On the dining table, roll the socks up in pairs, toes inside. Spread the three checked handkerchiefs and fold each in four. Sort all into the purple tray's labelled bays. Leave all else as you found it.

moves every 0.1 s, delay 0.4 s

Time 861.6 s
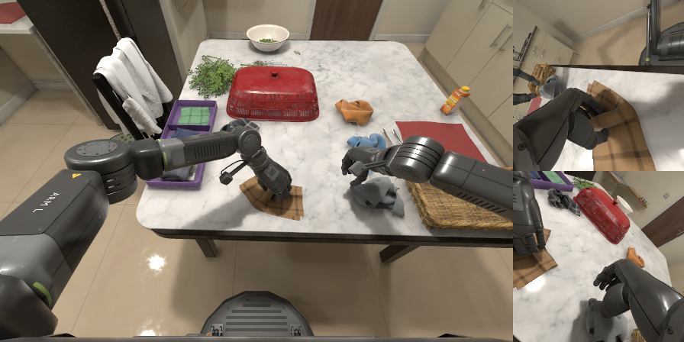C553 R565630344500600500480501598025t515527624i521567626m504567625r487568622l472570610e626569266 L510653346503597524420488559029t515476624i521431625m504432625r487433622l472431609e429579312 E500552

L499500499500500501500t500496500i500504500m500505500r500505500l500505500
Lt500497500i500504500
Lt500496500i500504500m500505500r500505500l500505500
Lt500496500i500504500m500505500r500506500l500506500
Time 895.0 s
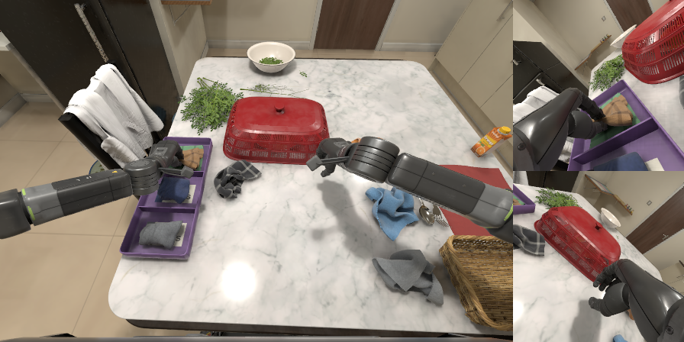C553 R545625349499599511490489599020t515529625i521564626m504565626r487565622l472567610e616581278 L433646373500593537499537407000t516462626i522448626m508448627r487452622l472451609e380578282 E500552

hold
hold
hold
L500498500
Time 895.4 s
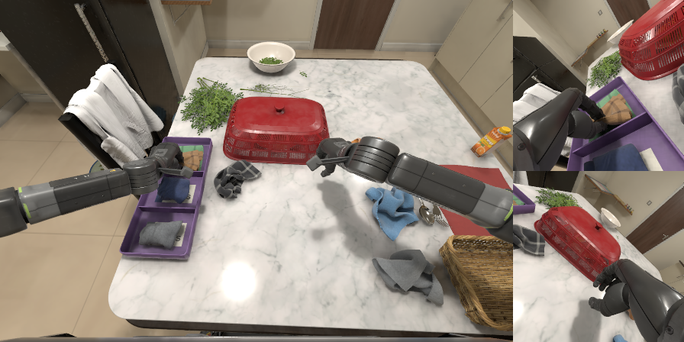C553 R545625349499599511490489599020t515529625i521564626m504565626r487565622l472567610e616581278 L433646371500595533499533405000t516462626i522448626m508448627r487452622l472451609e379577282 E500552

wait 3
L500491497498500500500
L500484494496500500500
L499479493495500500500e493481501
L500480493494501500500
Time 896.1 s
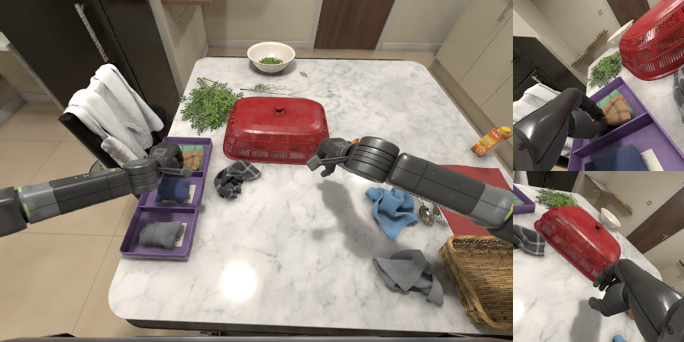C553 R545625349499599511490489599020t515529625i521564626m504565626r487565622l472567610e616581278 L433646371500595533499533405000t516462626i522448626m508448627r487452622l472451609e379577282 E500552

L500480494494500500500
L501480493494500500500
L500481493494500500500
L500481494493500500500
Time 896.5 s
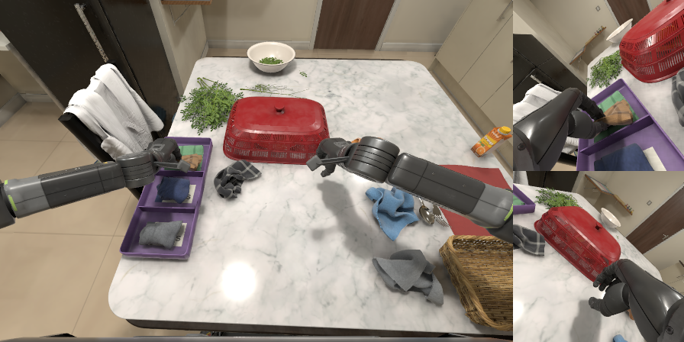C553 R545625349499599511490489599020t515529625i521564626m504565626r487565622l472567610e616581278 L433640369500596527499527404000t516462626i522448626m508448627r487452622l472451609e378573282 E500552

L500480494492500500500
L501480494492500500500
L500480494493500500500
L500482495493500500500
